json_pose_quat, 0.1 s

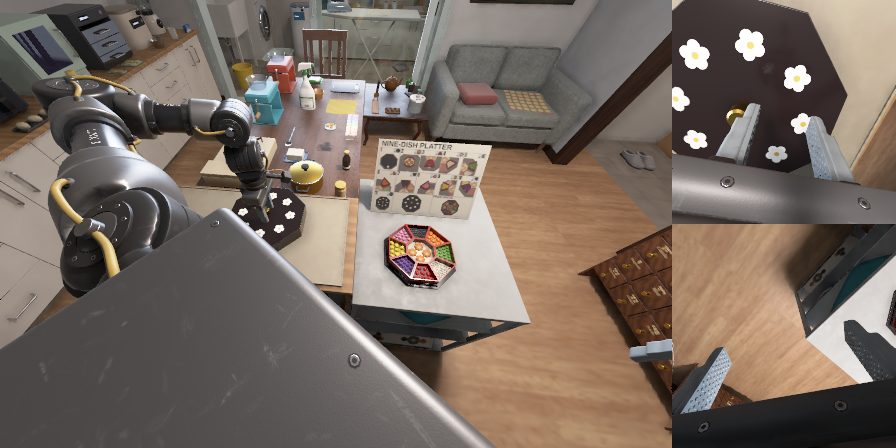R 454 -344 364, 0 0 -100, 0 100 0, 110. L 298 504 226, 0 -1 -100, -81 -59 0, 46. Base. Head 41 54. Camera 105 49 769, 44 39 -81, 66 -75 0
{"right": {"position": [0.454, -0.344, 0.364], "rotation": [0.001, 0.000, -1.000, 0.000], "gripper": 0.110}, "left": {"position": [0.298, 0.504, 0.226], "rotation": [0.003, 0.890, -0.455, 0.003], "gripper": 0.046}, "base": [0.000, 0.000, 0.000], "head": [0.720, 0.938]}

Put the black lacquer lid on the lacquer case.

{"left": {"position": [0.283, 0.533, 0.226], "rotation": [0.001, 0.893, -0.450, -0.001]}}
